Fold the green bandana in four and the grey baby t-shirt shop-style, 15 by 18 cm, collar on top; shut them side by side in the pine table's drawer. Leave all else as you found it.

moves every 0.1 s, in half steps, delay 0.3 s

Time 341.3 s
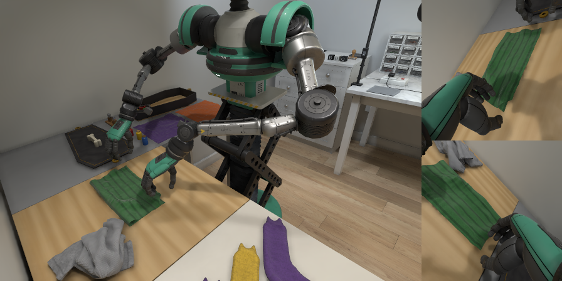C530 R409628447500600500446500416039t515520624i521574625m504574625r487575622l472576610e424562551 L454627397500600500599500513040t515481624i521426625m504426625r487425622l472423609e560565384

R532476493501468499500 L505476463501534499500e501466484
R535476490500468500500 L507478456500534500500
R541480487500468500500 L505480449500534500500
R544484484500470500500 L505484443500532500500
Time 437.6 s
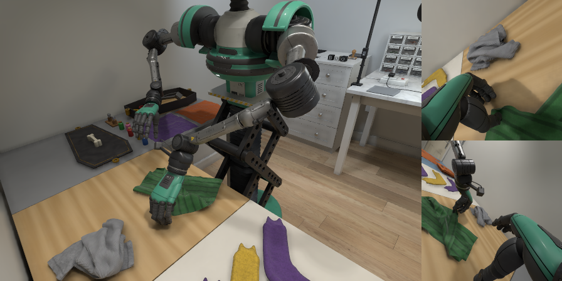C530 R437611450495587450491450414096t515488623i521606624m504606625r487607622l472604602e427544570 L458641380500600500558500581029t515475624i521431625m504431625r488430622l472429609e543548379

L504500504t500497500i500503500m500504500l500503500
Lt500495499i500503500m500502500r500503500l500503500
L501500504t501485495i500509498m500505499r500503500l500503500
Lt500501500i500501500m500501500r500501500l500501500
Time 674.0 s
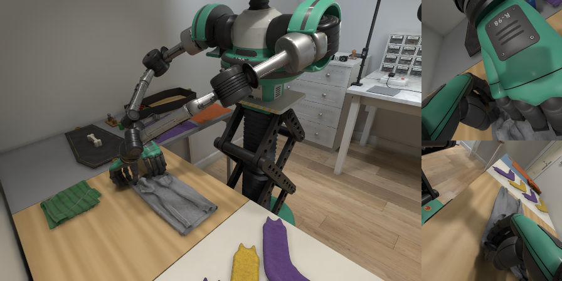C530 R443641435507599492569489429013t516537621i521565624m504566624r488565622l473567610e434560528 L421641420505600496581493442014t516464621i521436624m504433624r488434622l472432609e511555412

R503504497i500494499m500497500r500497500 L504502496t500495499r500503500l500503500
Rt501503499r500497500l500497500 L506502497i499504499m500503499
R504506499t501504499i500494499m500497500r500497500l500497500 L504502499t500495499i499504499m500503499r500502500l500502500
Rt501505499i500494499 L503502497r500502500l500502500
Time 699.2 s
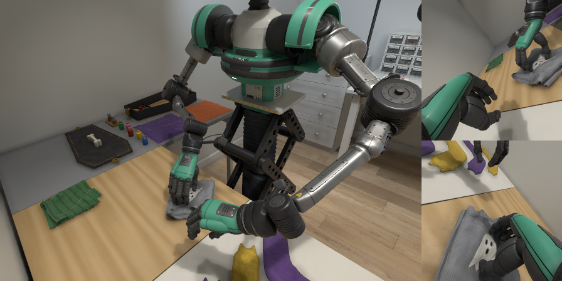C530 R477638398498600493465492407055t515512624i521582626m504581625r487582622l473585609e456588505 L491622347463591518582541460020t515470624i521436625m504436625r488435622l472434609e592556367

R502506513499520501500
R502506513500520500500
R500506511500520500500t500496500
R500506511500520500500
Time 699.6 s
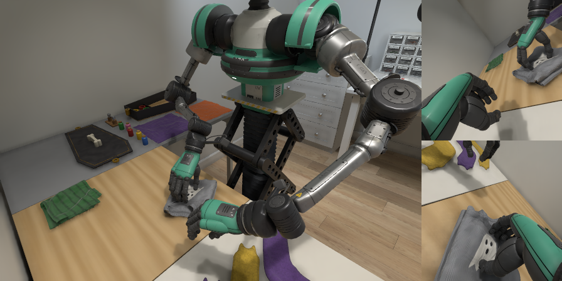C530 R477639399497600493454492412055t515512624i521582626m504582625r487582622l473585609e458589505 L491622347463591518582541460020t515470624i521436625m504436625r488435622l472434609e592556367

R499506513501520501500
R499506513501520501500
R500506511499520501500
R500506511499520501500t500496500m501500500
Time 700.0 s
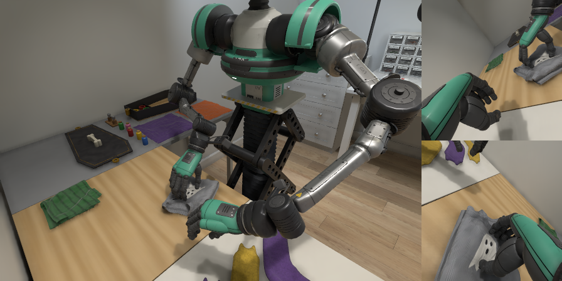C530 R477638401496600493443492418055t515512624i521582626m504582625r487582622l473585609e462591505 L491622347463591518582541460020t515470624i521436625m504436625r488435622l472434609e592556367

R500506511500520500500
R499506510501520501500
R499506510501518501500
R499506507500512500500m499501500
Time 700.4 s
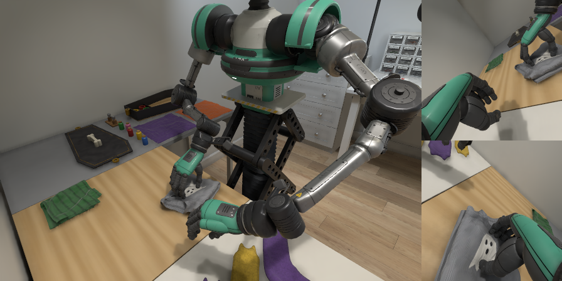C530 R476638403495600494432492427055t515512624i521582626m504582625r487582622l473585609e465593505 L491621347463591518582541460020t515470624i521436625m504436625r488435622l472434609e592556367

R500506506500508500500
hold
hold
R500506503
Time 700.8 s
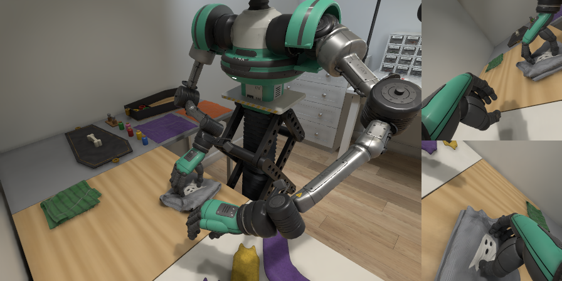C530 R476639404495600495424493435055t515511624i521582626m505582625r487582622l473585609e468595504 L491622347463591518582541460020t515470624i521436625m504436625r488435622l472434609e592556367

Re496498499
hold
R500506503499502501500
Rm500500501
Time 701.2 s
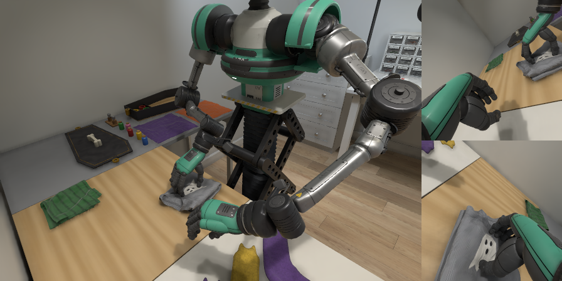C530 R476639405495600495423493436056t515511624i521582626m504582625r487582622l473585609e468595504 L491622347463591518582541460020t515470624i521436625m504436625r488435622l472434609e592556367

hold
Rt500497500
hold
R501506504501502501500
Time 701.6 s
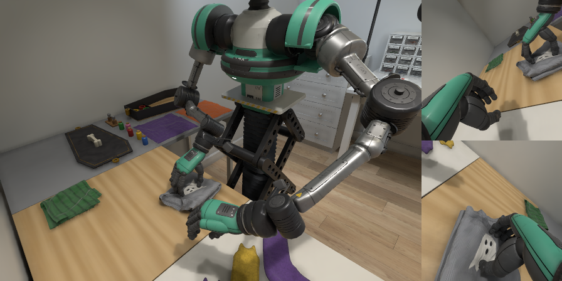C530 R476638405494600495423492437056t515511624i521582626m504582626r487582622l473585609e468594504 L491621347463591518582541460020t515470624i521436625m504436625r488435622l472434609e592556367

R504506507501506501500m500500499
R506506508500510500500t500497501
R509506511500512500500
R510506513500514500500
R514506514500516500500t501496500m500499500
R516506515499516501500
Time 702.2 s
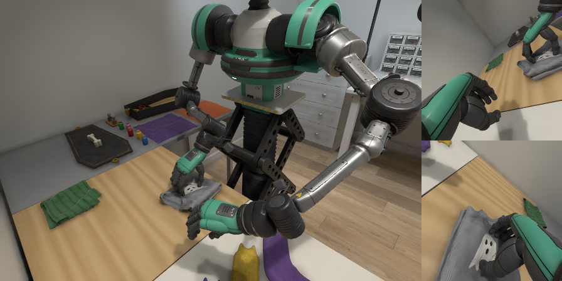C530 R477639405494600495421493439055t515512624i521582626m504582625r487582622l473585609e469595504 L491622347463591518582541460020t515470624i521436625m504436625r488435622l472434609e592556367

R516506515500514503500
R516506518501510501500
R516506518
R517506520500502500500t500495500
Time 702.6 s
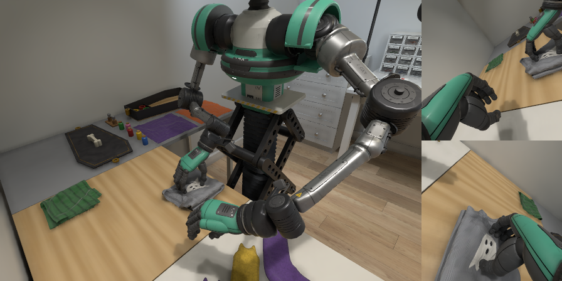C530 R479638408494600496415493448054t515513625i521582626m504582625r487582622l473585609e472596503 L491622347463591518582541460020t515470624i521436625m504436625r488435622l472434609e592556367

R519506521
R521506521
R521506521501502501500e501502510
R519506521t499496500
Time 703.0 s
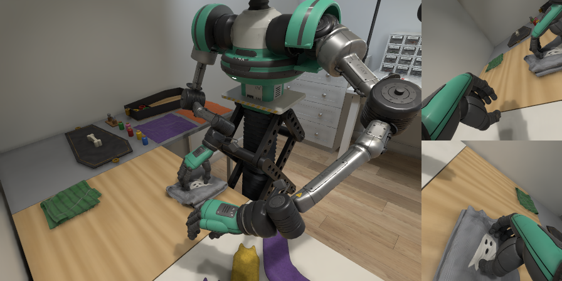C530 R482638411494600496413493451055t516512625i521582626m504582625r487582622l473585609e474597505 L491622347463591518582541460020t515470624i521436625m504436625r488435622l472434609e592556367

R516504518m500500501
R513506515
R509506511
Rt499496500
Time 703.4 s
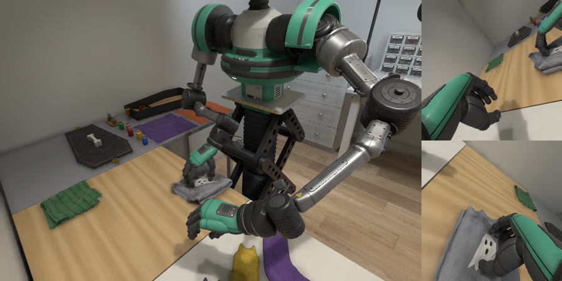C530 R485638414494600496412493452055t516512625i521582626m504582625r487582622l473585609e475598507 L491622347463591518582541460020t515470624i521436625m504436625r488435622l472434609e592556367

hold
hold
Rm500500499
Rt498496500
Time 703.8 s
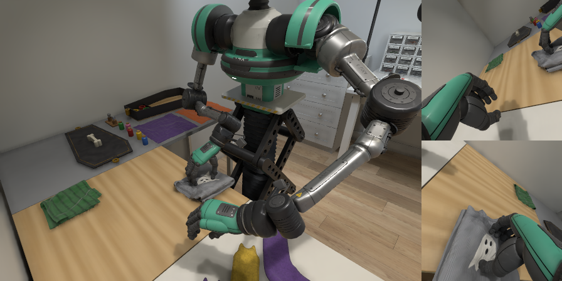C530 R487638416494600496412493452055t516512624i521582626m504582626r487582622l473585609e476598508 L491621347463591518582541460020t515470624i521436625m504436625r488435622l472434609e592556367

R500504503
R500500503
R500494503
R500484503t499498499
R500476500t500502500i500499500r500497500l500497500
R499468499t501509500i500496500m500498500r500495500l500494500
R499466499t501502500i500500499m500501500r500501500l500500501
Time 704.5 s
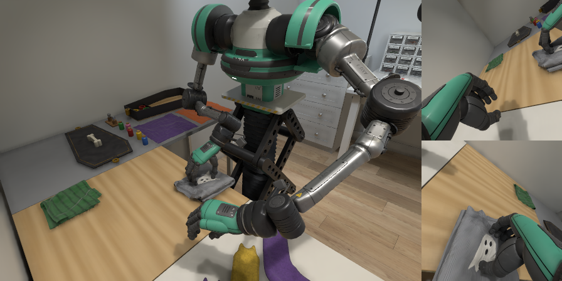C530 R487638417494600497412493452057t514510625i521582626m504582625r487582622l473585609e475598508 L491622347463591518582541460020t515470624i521436625m504436625r488435622l472434609e592556367

R493462501500498500500i500502500m500501500l500503500
R480460503500494500500l500504500
R455456506500490500500
R432458509500488500500t500496500i500504500m500504500r500505500l500505500e446480523
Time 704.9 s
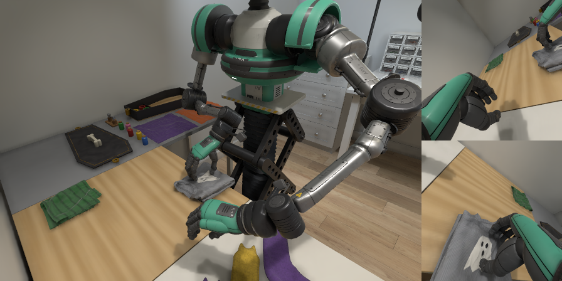C530 R487632417493600497412493452051t515514624i521580625m504581625r487579622l473581609e475598507 L491621347463591518582541460020t515470624i521436625m504436625r488435622l472434609e592556367

R417468510500488500500t500493500i500507499m500507500r500508500l500507499e441474532
R411480508500490500500i500506499e444472534
R410490506500492500500i500503500
R407498503500494500500
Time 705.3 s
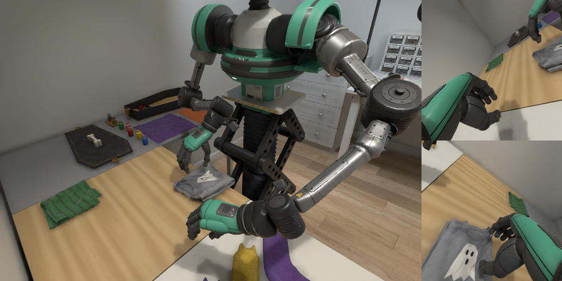C530 R479624418494600496415493447058t515511624i521583626m504583625r487583622l472587610e469596510 L491622347463591518582541460020t515470624i521436625m504436625r488435622l472434609e592556367

R401502501500494500500
R395504498501494499500
R390504498
R387506495499496499500
